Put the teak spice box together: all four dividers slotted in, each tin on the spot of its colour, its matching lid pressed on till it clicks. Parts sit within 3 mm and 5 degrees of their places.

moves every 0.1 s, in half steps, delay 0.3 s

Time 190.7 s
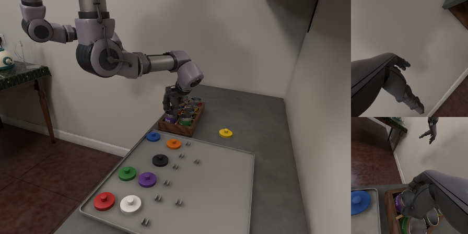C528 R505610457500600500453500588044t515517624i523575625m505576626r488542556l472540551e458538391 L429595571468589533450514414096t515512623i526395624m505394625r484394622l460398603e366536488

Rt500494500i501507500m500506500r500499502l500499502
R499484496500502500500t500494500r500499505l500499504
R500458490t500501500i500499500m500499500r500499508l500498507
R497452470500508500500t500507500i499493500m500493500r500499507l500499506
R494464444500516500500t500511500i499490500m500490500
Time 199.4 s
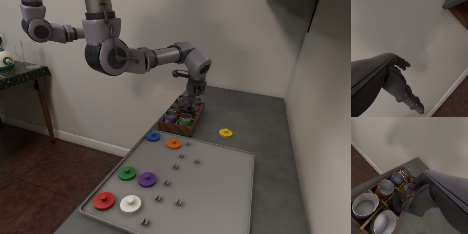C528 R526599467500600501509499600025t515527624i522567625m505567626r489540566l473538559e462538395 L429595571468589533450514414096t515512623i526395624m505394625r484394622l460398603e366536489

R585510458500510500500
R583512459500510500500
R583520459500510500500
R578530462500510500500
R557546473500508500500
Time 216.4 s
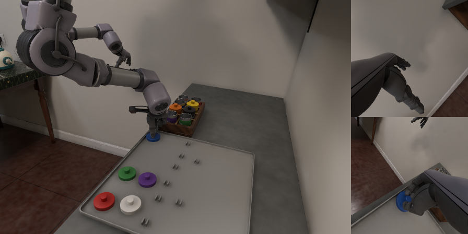C528 R488620434500600500492500600015t515530624i522561625m505559625r489540566l473538559e437531369 L429595571468589533450514414096t515512623i526395624m505394625r484394622l460398603e366536488

R500498498t501511498i500497499m500495498r500500499l500500499
R502472500t502521493i499491496m500490495r500500497l500500497
R504442507498498500500t502523492i499488495m500490495
R512424524498494500500t501516494i499490496m500492496r500500497
R522418544500492500500t501518494i499489496m500491496r500500497l500500498
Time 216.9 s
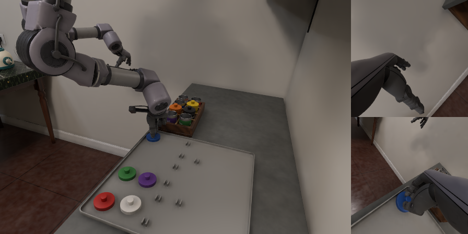C528 R488620434500600500492500600012t515531624i521558625m505559625r489540565l473538559e437531369 L429595571468589533450514414096t515512623i526395624m505394625r484394622l460398603e366536489

R533430564500488500500t502521492i499488495m500490495l500500498
R538446579500486500500t502524490i499487494m500489494r500500497l500500498
R543462589500484502500l500501498
R545470590500482502500t503525490i499486494m500487494r500501497l500501498
R545474590500482500500i499486495l500501498
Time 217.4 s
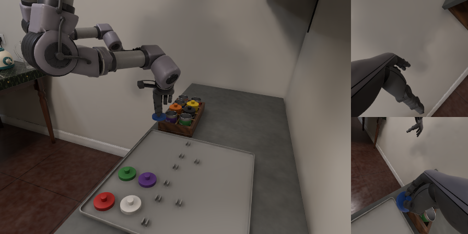C528 R494600445500600500484500599009t515533623i521557625m505557624r489540560l473538555e437532372 L429595571468589533450514414096t515512623i526395624m505394625r484394622l460398603e366536488

R545474592500484500500
R543474591500484500500r500501499l500501498
R545476588500484500500
R538494579500486500500
R533512566502488500500r500501499
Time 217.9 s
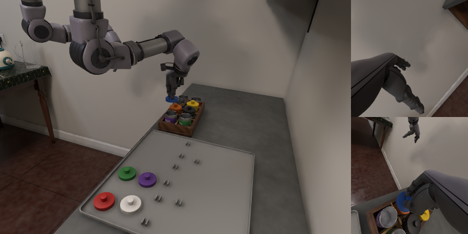C528 R506592470500600500468500595008t515534623i521556625m505557624r488541557l472539552e451538398 L429595571468589533450514414096t515512623i526395624m505394625r484394622l460398603e366536488

R519532539502492500500
R507540515
R501528504
R500508502500500498500
hold
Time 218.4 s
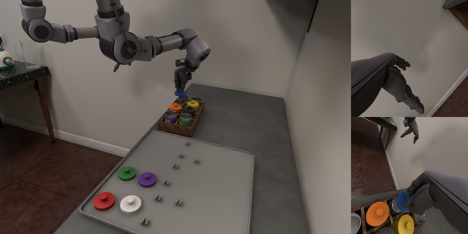C528 R514595487499600500458500591008t515534623i521556625m505557624r488543556l472540551e465535417 L429595571468589533450514414096t515512623i526395624m505394625r484394622l460398603e366536488

hold
R498518498
R496536501
R496534501
R500524500
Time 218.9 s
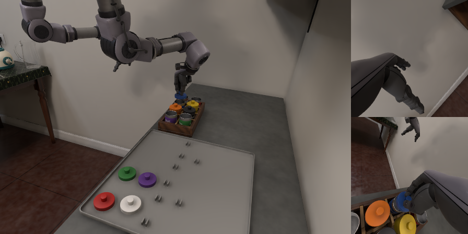C528 R514597487500600500458500591008t515534623i521556625m505557624r488543556l472540551e466535418 L429595571468589533450514414096t515512623i526395624m505394625r484394622l460398603e366536489

R500520498
R497518497
R497518495
R494522493
R494520491
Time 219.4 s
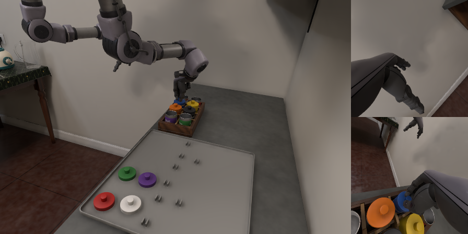C528 R514605487500600500458500591008t515533623i521556625m505557624r488543556l472540551e467535418 L429595571468589533450514414096t515512623i526395624m505394625r484394622l460398603e366536489

R494520491
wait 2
R497510495500500500500
R500500498t502520493i499491496m500491496
R500498500t501507498i500497499m500497499
Rt500499500i500500499m500500499
Ri500501500m500500499
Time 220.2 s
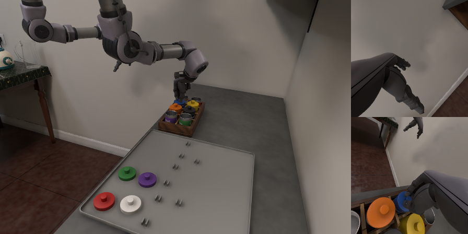C528 R514605487500600501458499591008t515533623i521556625m505557624r488543556l472540551e467535418 L429595572468589533450514414096t515512623i526395624m505394625r484394622l460398603e366536489

Rt500499500m500501500
Ri500501500m500501500
Rt500498500i500502500m500503500
Rt500495500i501508500m500507500r500499503l500499502
Rt500495500i501508500m500507500r500499505l501498505
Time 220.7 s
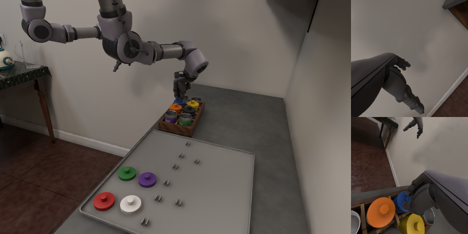C528 R514605487500600500458500591012t515531624i521558625m505559625r488543556l472540551e467535418 L429595571468589533450514414096t515512623i526395624m505394625r484394622l460398603e366536489

Rt500498500r500499505l501498506
Rr500499506l500499505
R500498500m500500501r500499505l500500504
R500492498r500499504
R498472492
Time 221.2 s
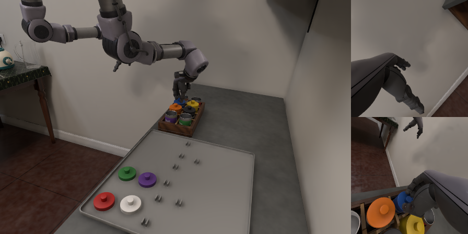C528 R514605487500600501458500591025t515526624i522566625m505566625r488542560l473538555e467535418 L429595571468589533450514414096t515512623i526395624m505394625r484394622l460398603e366536489

R494456483500496500500t500499501i500501501m500501500
R489462459500488500500
R485476434500482500500i500501500
R480496412498478502500
R478510402498476502500
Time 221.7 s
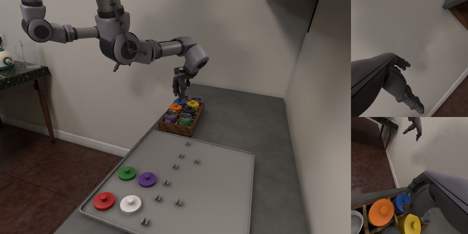C528 R513599485500600501457499590025t515527624i522567625m505567626r489540566l473538559e465535416 L429595571468589533450514414096t515512623i526395624m505394625r484394622l460398603e366536489

R478514401500474500500
R478514401500474500500
R476514401500474502500
R478514401500474502500
R477514399498474500500
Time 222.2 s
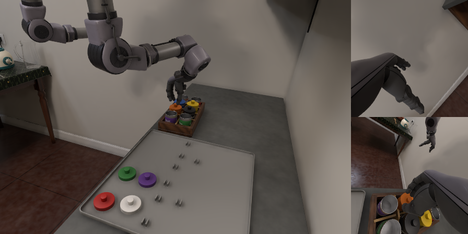C528 R508598462501600501439500579027t515526625i522568625m505568625r489540566l473538559e462538397 L429595571468589533450514414096t515512623i526395624m505394625r484394622l460398603e366536489

R476514401498474500500
R476514403500476500500
R478514401500476500500
R478514401498474500500
R476514401498474500500
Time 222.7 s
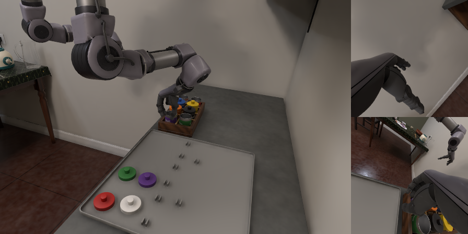C528 R501602434500600500421500562027t515526625i522568625m505568625r489540566l473538559e462535373 L429595571468589533450514414096t515512623i526395624m505394625r484394622l460398603e366536489

R475514399500474500500
R477514399500474502500
R478514401500474502500
R478514402500474500500
R475514399498474500500
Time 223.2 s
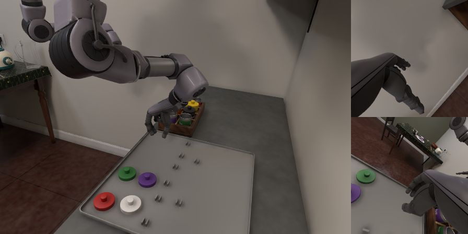C528 R495605407500600500409500541027t515526625i522568625m505568625r489540566l473538559e463525352 L429595571468589533450514414096t515512623i526395624m505394625r484394622l460398603e366536489

R476512403498476500500
R476514401500474500500
R475514399500474500500
R476512401500474498500
R479512406500476498500
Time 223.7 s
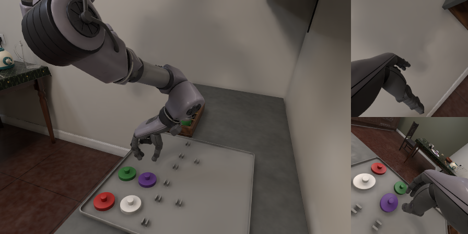C528 R488609380500600500402500518027t515526625i522568625m505568625r489540566l473538559e463514338 L429595571468589533450514414096t515512623i526395624m505394625r484394622l460398603e366536489

R482510422498480500500
R487508443498486500500
R494504475500492500500
R498500492
hold
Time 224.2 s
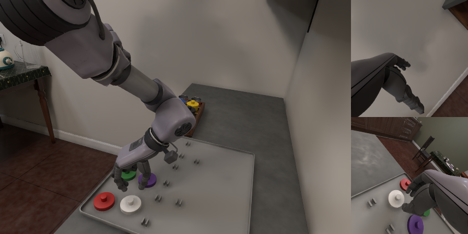C528 R482613354500600500400500495027t515526625i522568625m505568625r489540566l473538559e462505329 L429595571468589533450514414096t515512623i526395624m505394625r484394622l460398603e366536489

hold
R500512502
R500524502t500503500i500499500m500498500
R500528502t500507500i500496500m500495500
R500526502i500496500m500495500
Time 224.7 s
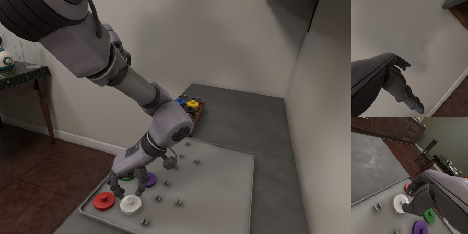C528 R481613350500600500400500491027t515526625i522568625m505568625r489540566l473538559e462504329 L429595571468589533450514414096t515512623i526395624m505394625r484394622l460398603e366536489

R500520502t500506500i500495500m500494500
R500516500t500506500i500495500m500494500
Rt500505500i500495500m500494500
Rt500501499i500497500m500499499
Rt501511496i500495498m500494497r500500499l500500499
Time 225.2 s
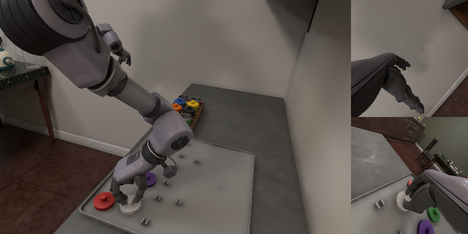C528 R482620351500600500400500491015t515532625i522564625m505562626r489540566l473538559e460510334 L429595571468589533450514414096t515512623i526395624m505394625r484394622l460398603e366536488

R498504502t502522491i499491496m500490494r500500497l500500497
Rt504530487i499487495m500486493
Rt503527488r500500497
R500498500r500500497l500500498
R503472503500502500500l500500498
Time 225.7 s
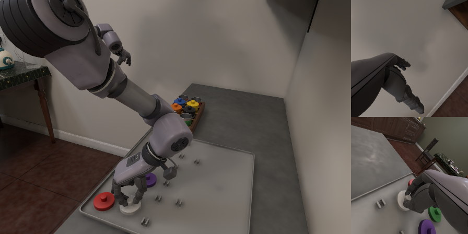C528 R482620350500600500400500491009t515536624i522561625m505559625r489540564l473538558e459511334 L429595571468589533450514414096t515512623i526395624m505394625r484394622l460398603e366536489

R505442511r500500497l500500498
R509428531500506500500l500501498
R513430559500512500500r500501497l500501498
R519450582500516500500
R522470596500520502500r500501498l500501498
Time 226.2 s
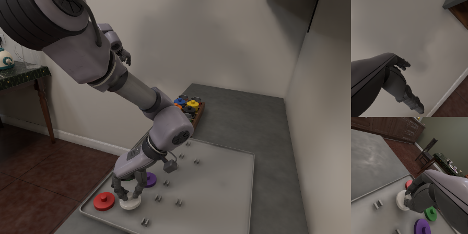C528 R482614352500600500400500492008t515537624i522561625m505559625r489540560l473538554e461506330 L429595571468589533450514414096t515512623i526395624m505394625r484394622l460398603e366536489

R525484601502520502500
R528488604502520500500
R526488605500520500500t503525489i499486495r500502499l500501499
R523490601500520500500
R525490603500522500500
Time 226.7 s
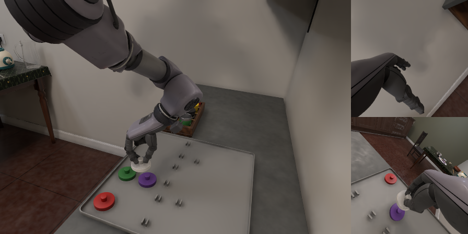C528 R487602373500600500400500507008t515537624i522561625m505559625r488542556l472539552e467506330 L429595571468589533450514414096t515512623i526395624m505394625r484394622l460398603e366536488

R525488603500522500500
R527488601502520500500
R524490599502520500500
R525490601500520500500
R525488603500520500500
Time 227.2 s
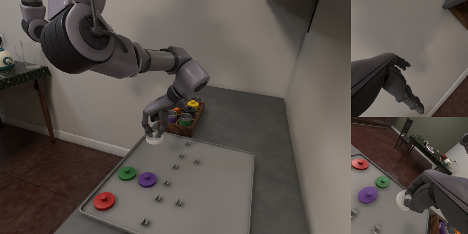C528 R494599399500600500403500525008t515537624i522561625m505559625r488543555l472540551e465522348 L429595571468589533450514414096t515512623i526395624m505394625r484394622l460398603e366536488

R525488603500520500500
R525488601500520500500
R525488603502520500500
R525488601502520500500
R524488599500520500500
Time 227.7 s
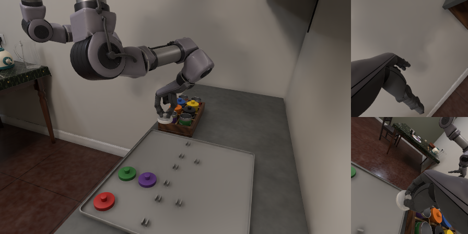C528 R501596430500600500411500545008t515537624i522561625m505559625r488543555l472540551e465534372 L429595571468589533450514414096t515512623i526395624m505394625r484394622l460398603e366536488

R525488601500520498500
R525488601500520498500
R525488603500520500500
R527488603502520500500
R527488601502520498500
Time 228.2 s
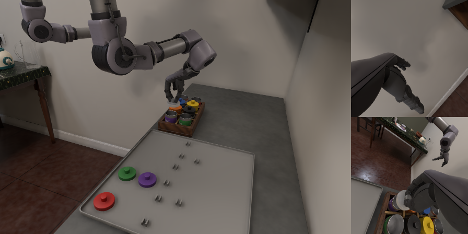C528 R508592458500600500421500561008t515537624i522561625m505559625r488543555l472540551e467537398 L429595571468589533450514414096t515512623i526395624m505394625r484394622l460398603e366536488

R525488601500520498500
R524490597500520500500
R521506585502518500500
R515524568502514500500
R509538541500508498500
